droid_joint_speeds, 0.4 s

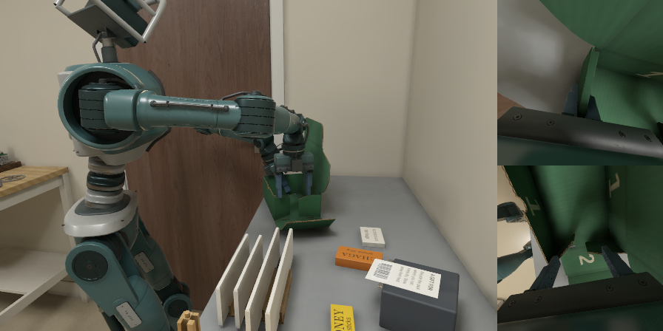R joints 85 16 -99 76 87 -79 -26, 513 -51 88, 0 -1 -100, 100 -7 0, 79. L joints 61 35 -79 91 48 -70 55, 550 155 29, 40 -3 -92, -7 -100 0, 10. Torso joints 448. Base. Camera 219 -963 434, 16 95 -26, 98 -18 -4

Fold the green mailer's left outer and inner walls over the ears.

[0.00, -0.01, 0.00, -0.02, 0.00, 0.00, -0.01, 0.28, -0.06, -0.04, -0.02, -0.09, -0.04, 0.08, -0.01, 0.92, 0.000, 0.000, 0.000, 0.000]
